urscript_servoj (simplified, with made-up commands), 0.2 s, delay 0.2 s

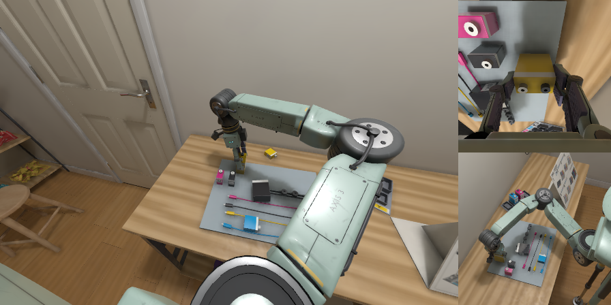R joints 31 108 -88 106 -78 101 -23, 673 128 73, 4 -26 -96, 99 13 0, 59. Torso joints 588. Base. Head 19 43. Camera 234 27 523, 69 24 -68, 33 -95 0
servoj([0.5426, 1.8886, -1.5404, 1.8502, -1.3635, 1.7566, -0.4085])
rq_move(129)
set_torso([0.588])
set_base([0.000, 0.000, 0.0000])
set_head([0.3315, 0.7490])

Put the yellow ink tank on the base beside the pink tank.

servoj([0.5654, 1.9293, -1.4898, 1.8238, -1.3161, 1.7988, -0.4342])
rq_move(150)
set_base([0.000, 0.000, 0.0001])
